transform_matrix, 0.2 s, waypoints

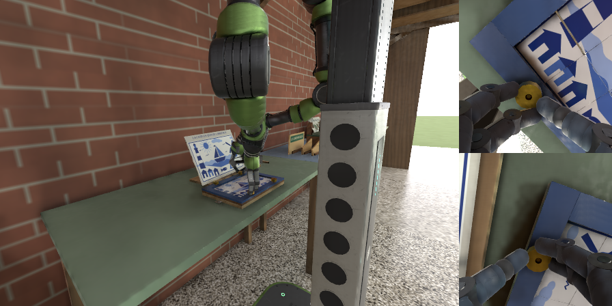R 408 -143 50, 0 -1 -100, -91 -42 1, 12, tips 0 -15 144, 12 8 143, -12 19 146. L 211 32 51, 0 -1 -100, 73 -69 1, 5, tips 0 10 142, 12 -24 147, -12 -1 141. Base. Camera -235 656 358, 65 -73 -21, -75 -66 -3
right matrix: 0.416 -0.909 -0.005 0.408 -0.909 -0.416 -0.009 -0.143 0.007 0.008 -1.000 0.050; gripper: 0.012; thumb: 0.000 -0.015 0.144; index: 0.012 0.008 0.143; middle: -0.012 0.019 0.146
left matrix: 0.687 0.727 0.004 0.211 0.727 -0.687 -0.011 0.032 -0.005 0.010 -1.000 0.051; gripper: 0.005; thumb: 0.000 0.010 0.142; index: 0.012 -0.024 0.147; middle: -0.012 -0.001 0.141
base: 0.000 0.000 0.000

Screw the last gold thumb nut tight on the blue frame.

right matrix: 0.409 -0.913 -0.012 0.404 -0.913 -0.409 -0.002 -0.140 -0.003 0.012 -1.000 0.049; gripper: 0.015; thumb: 0.000 -0.018 0.144; index: 0.012 0.010 0.143; middle: -0.012 0.021 0.147
left matrix: 0.688 0.726 -0.001 0.211 0.726 -0.688 0.001 0.038 0.000 -0.002 -1.000 0.049; gripper: 0.008; thumb: 0.000 0.012 0.142; index: 0.012 -0.026 0.148; middle: -0.012 -0.003 0.141
